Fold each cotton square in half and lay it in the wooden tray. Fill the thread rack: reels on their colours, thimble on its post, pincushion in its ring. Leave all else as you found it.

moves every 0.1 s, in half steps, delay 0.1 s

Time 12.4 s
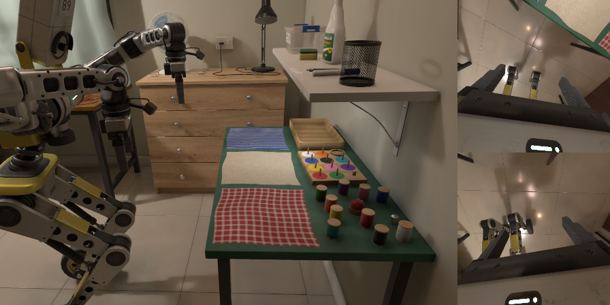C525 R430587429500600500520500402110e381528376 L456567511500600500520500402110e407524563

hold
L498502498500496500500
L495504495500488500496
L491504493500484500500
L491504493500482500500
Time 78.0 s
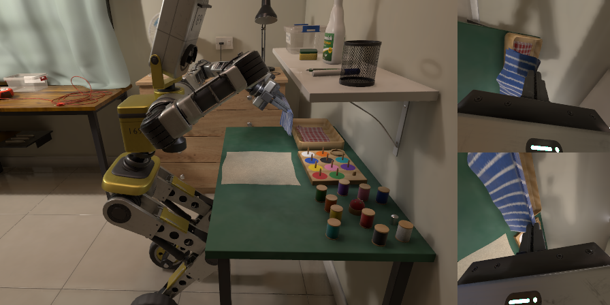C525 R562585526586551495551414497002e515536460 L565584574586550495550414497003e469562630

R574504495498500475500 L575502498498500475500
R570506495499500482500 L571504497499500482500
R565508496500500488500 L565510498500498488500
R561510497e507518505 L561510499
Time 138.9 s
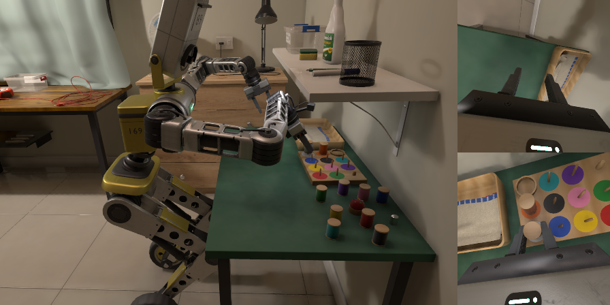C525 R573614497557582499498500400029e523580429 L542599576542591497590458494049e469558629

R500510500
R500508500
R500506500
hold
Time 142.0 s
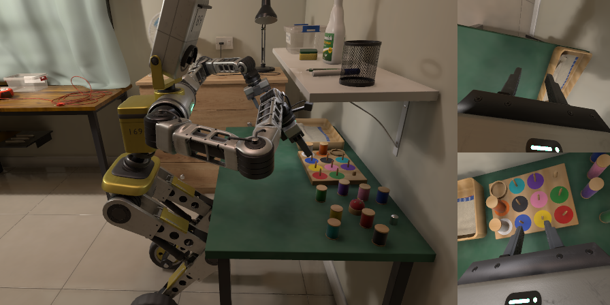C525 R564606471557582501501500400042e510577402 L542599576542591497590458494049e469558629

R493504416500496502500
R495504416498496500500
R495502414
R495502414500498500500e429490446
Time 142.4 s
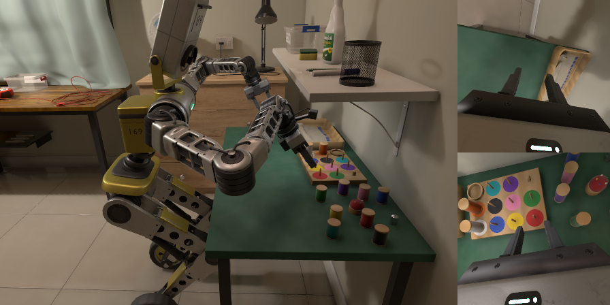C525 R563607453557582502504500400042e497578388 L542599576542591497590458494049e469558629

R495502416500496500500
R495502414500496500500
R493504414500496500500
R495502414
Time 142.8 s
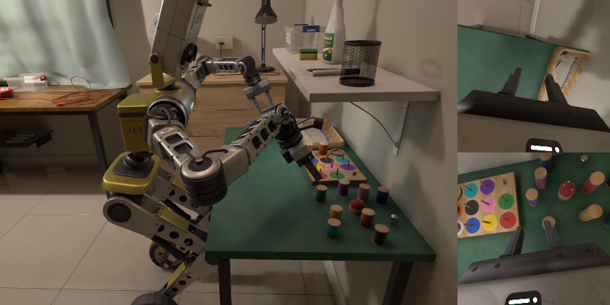C525 R561607434557582504506500400042e480576378 L542599576542591497590458494049e469557629

R495502416500498500500
R495502416500496500500
R495504414
R495504414500498500500
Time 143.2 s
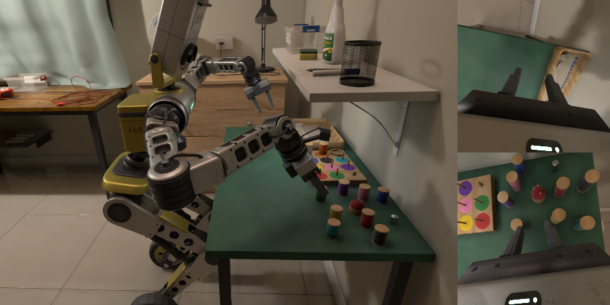C525 R560608413557582505509500400042e467573374 L542599576542591497590458494049e469557629

R497506417500496502500
R498508421
R501512431500498500500
R503520452
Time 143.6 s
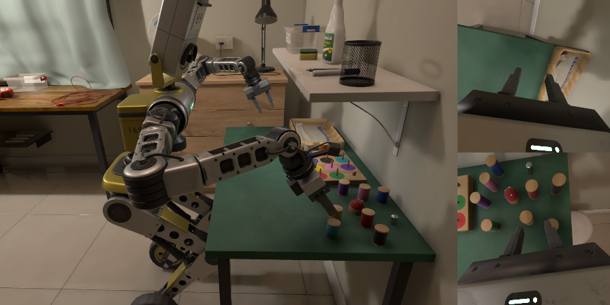C525 R559610397557582506511500401042e459571373 L542599576542591497590458494049e469557629

R508528473
R512532490
R512532498
R510528502
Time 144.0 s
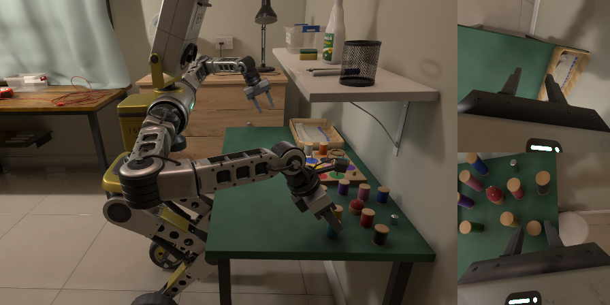C525 R561616392557582507512500401042e460572373 L542599576542591497590458494049e469557629

R506524501
R504516501
R504510501
hold
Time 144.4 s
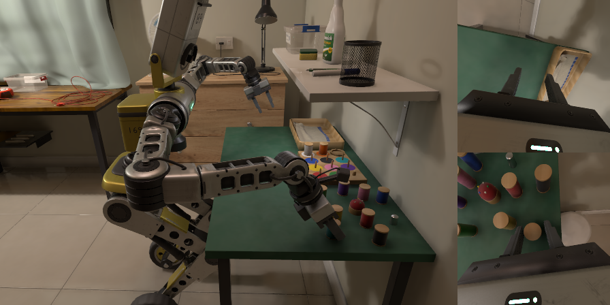C525 R563620392557582507511500401042e461573373 L542599576542591497590458494049e469557629

R500502500
hold
hold
R500500502500498500460
R500500500500498500460
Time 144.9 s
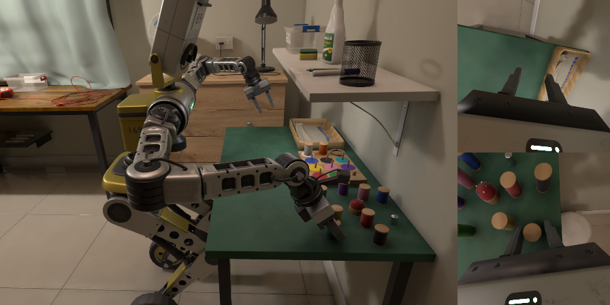C525 R563621392557582507512500401042e461573373 L542599576542591497590458494049e469557629

R500500500500500500466
hold
hold
hold
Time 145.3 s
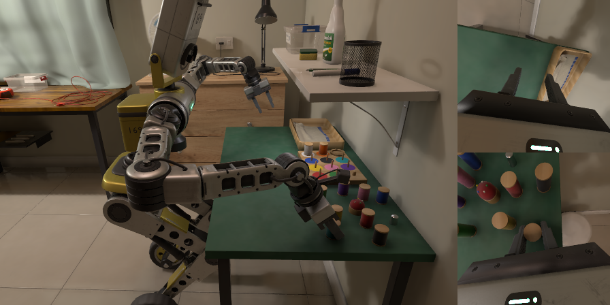C525 R562621392557582507512500401029e461573373 L542599576542591497590458494049e469557629

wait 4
R500494500
R500486500
R500472500498500498500
R500462502
R503458509
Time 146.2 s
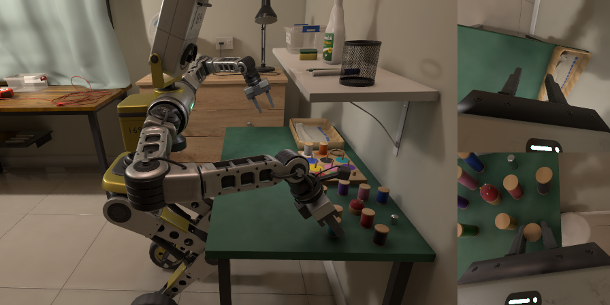C525 R562615392557582506512499401029e461573373 L542599576542591497590458494049e469557629

R507462521502502500500
R512470540502504500500
R518480553
R522488564500502500500
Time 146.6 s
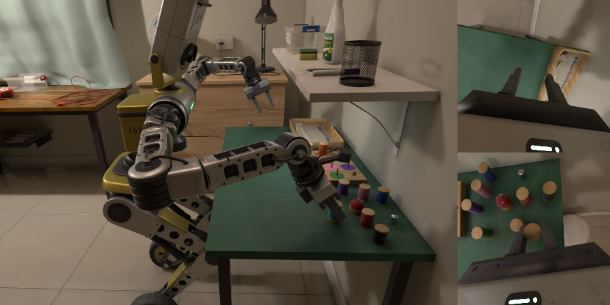C525 R564609399557582506510500401029e466574374 L542599576542591497590458494049e469557629

R525494571500504500500
R525498573500504500500e558506517
R527500573e556502519
R527498571500502500500
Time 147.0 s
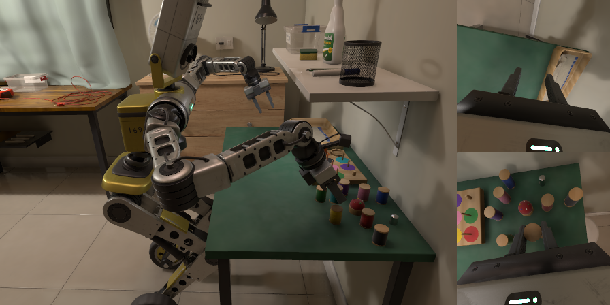C525 R571608416558582505508500400029e478575377 L542599576542591497590458494049e469558629

R525500571500504500500
R525498571500504500500
R527498573500502500500
R527500573500502500500
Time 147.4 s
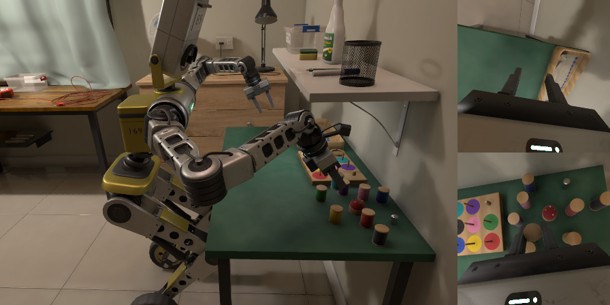C525 R577607432557582503505500400029e492577384 L542599576542591497590458494049e469558629

R527500571500504500500
R528498569
R530498569500502498500
R532500570500504498500e549494550
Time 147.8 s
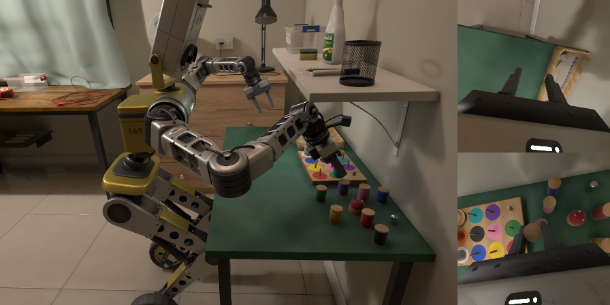C525 R582607445557582502503500400029e504578394 L542599576542591497590458494049e469558629

R534500570500504500500
R534500568
R534502568500502500500
R534500568500504500500
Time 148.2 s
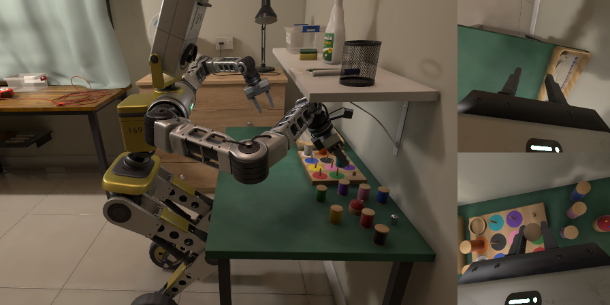C525 R591607462557582500501500400029e515577408 L542599576542591497590458494049e469557629

R532498568
R529500563500502498500
R525500559500502498500
R520500552
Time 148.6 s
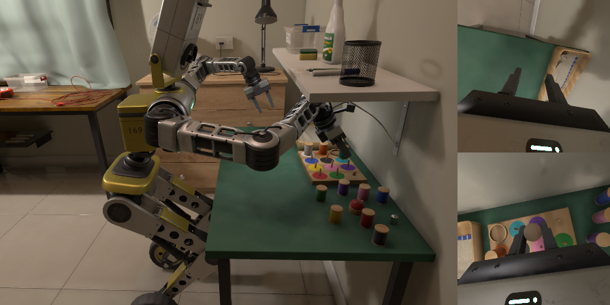C525 R597608475557582499499500400029e521577422 L542599576542591497590458494049e469557629

R514502543
R508502528
R505500517
R503500509
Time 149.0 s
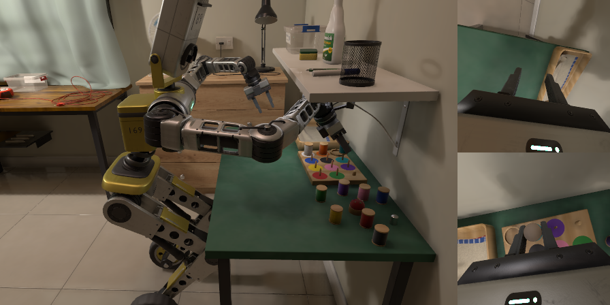C525 R600608483558582499498500400029e523576429 L542599576542591497590458494049e469557629

hold
hold
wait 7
R502502500
R502506500
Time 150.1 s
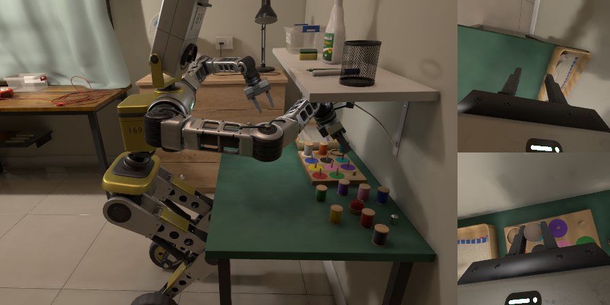C525 R600608483558582499498500400029e524576429 L542599576542591497590458494049e469557629

R500510502
R500510500
R500510500
R500510500e500496498
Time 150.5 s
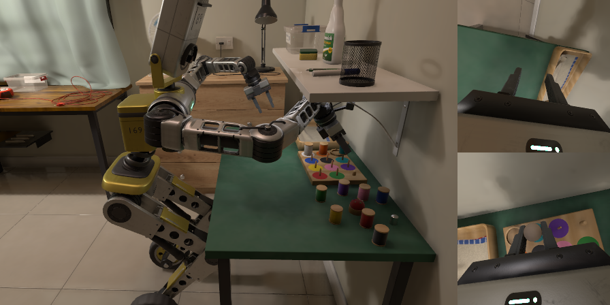C525 R600610484558582499498500400029e523578429 L542599576542591497590458494049e469557629

R500510500
R500508500
R500510500
R500512500
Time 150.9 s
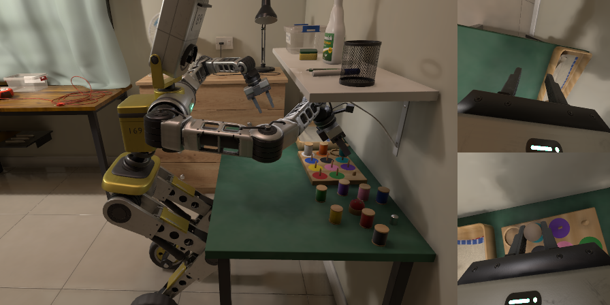C525 R600612484558582499498500400029e523578429 L542599576542591497590458494049e469557629

R500512500
R500510500
R500508500
R500508500
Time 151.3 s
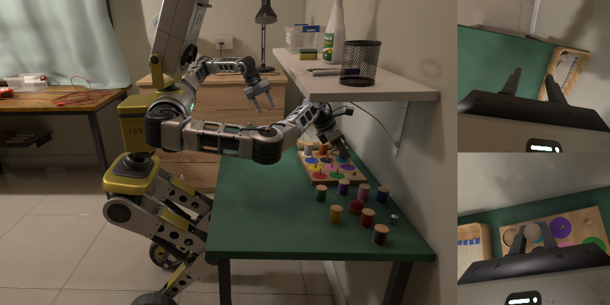C525 R600615484558582499498500400029e523579429 L542599576542591497590458494049e469557629

R500508500
R500506500
hold
hold
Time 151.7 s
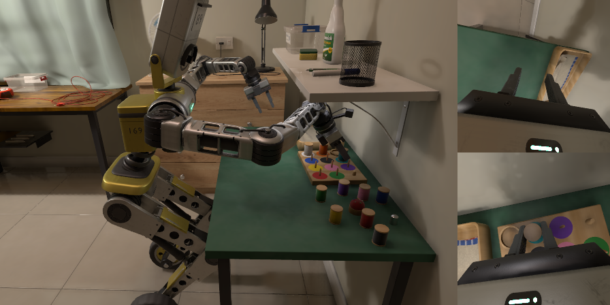C525 R600616484558582499498500400029e523579429 L542599576542591497590458494049e469557629

R500500500502500502510
R500500500502500502506
hold
hold
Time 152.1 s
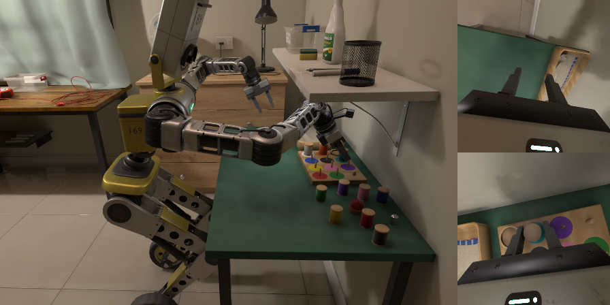C525 R600616484557582499498500400035e523579429 L542599576542591497590458494049e469557629

R498496500
R496494499
R492484501
R486476500500502500503
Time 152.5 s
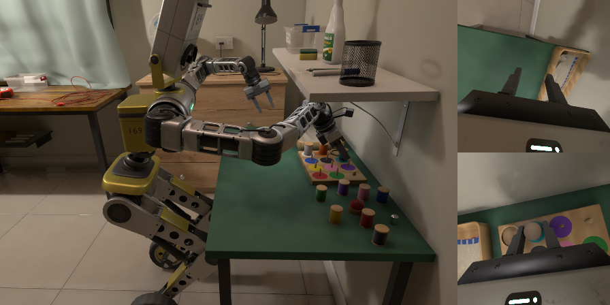C525 R599614484557582500498501400035e523579428 L542599576542591497590458494049e469557629

R482470499
R480466499
R482470499
R486478500
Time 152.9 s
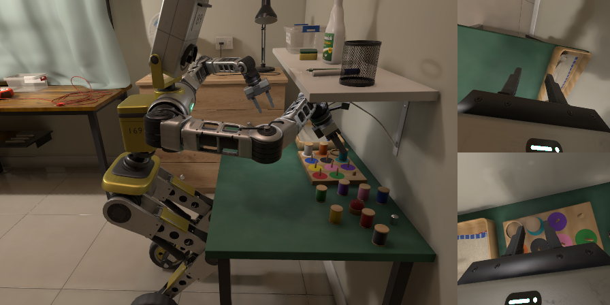C525 R595607484557582499498501400038e523576426 L542599576542591497590458494049e469557629

hold
R498496500
hold
hold
R496500489498498500500
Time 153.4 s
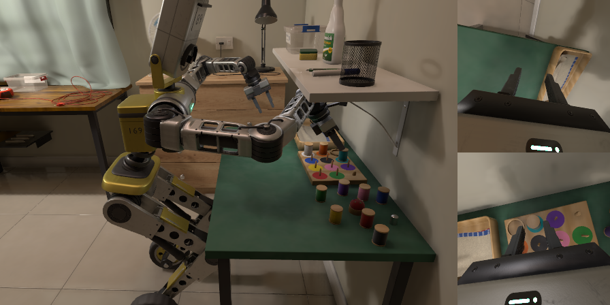C525 R594606484557582499497500400038e523575426 L542599576542591497590458494049e469557629

R492500474498496500503
R483502453
R476502435
R474502423e464502421
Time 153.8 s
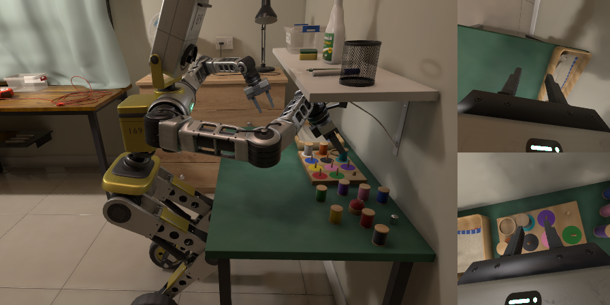C525 R590606474557582499499500400041e519577416 L542599576542591497590458494049e469557629

R472504419500498500500
R477504415
R483502414500498500500
R489504415500496500500
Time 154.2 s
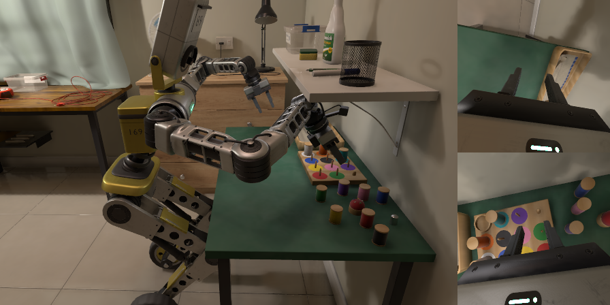C525 R585607456558582500501500400041e510578401 L542598576542591497590458494049e469558629

R495502414500496500500
R499504413500496502500e453496452
R499502413500496500500e452494456
R499502413500496500500e454494460
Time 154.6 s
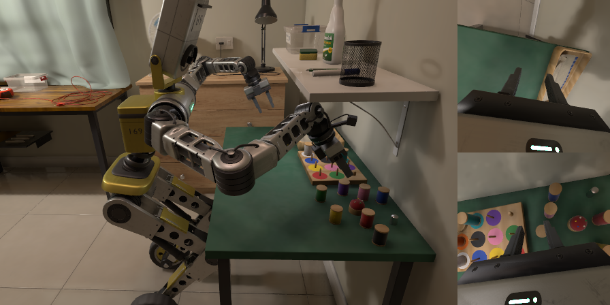C525 R584607437558582502504500400041e499577390 L542598576542591497590458494049e469557629

R497504413500496500500
R499504413500496500500
R499502413500496500500
R499502413500496500500
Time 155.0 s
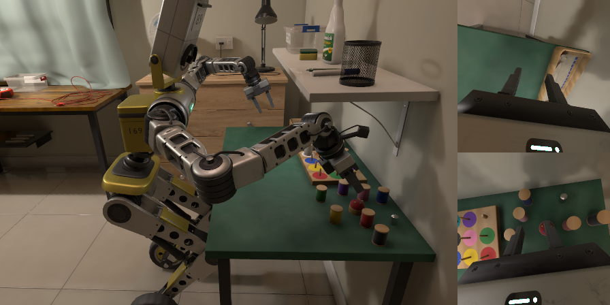C525 R584608417557582504507500400041e489577383 L542599576542591497590458494049e469558629

R499504413500496500500
R500506411500496500500
R501506413500496500500
R503508417500496500500
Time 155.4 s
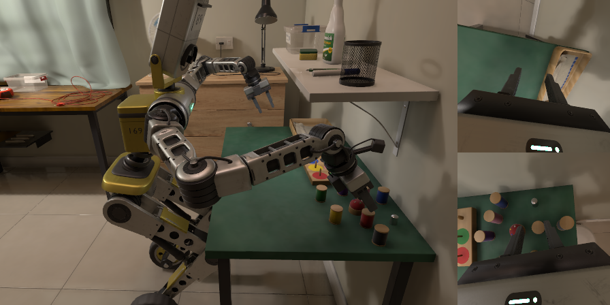C525 R584609398557582507511500401041e483577380 L542599576542591497590458494049e469558629

R505510426
R508518447498498500500
R511528467
R512532486
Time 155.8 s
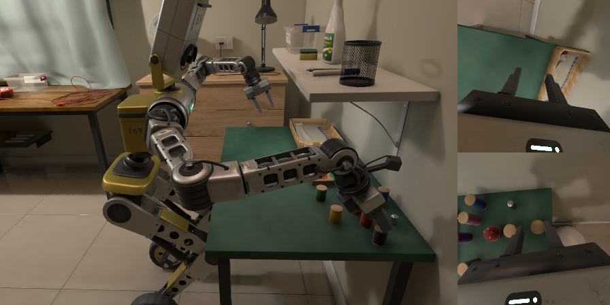C525 R586614385557582507513500401041e483578379 L542599576542591497590458494049e469557629

R512534498
R510530502
R508524501
R506516503
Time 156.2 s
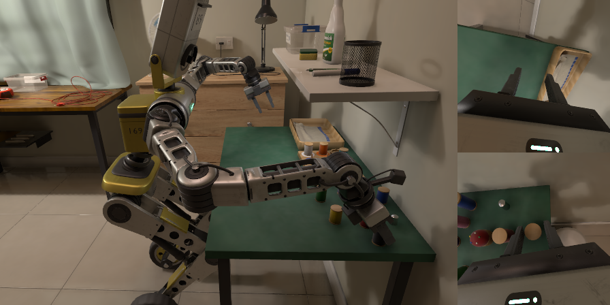C525 R588619385557582507513500401041e484580381 L542599576542591497590458494049e469557629

R502512502
hold
hold
hold
R502500500500500500460
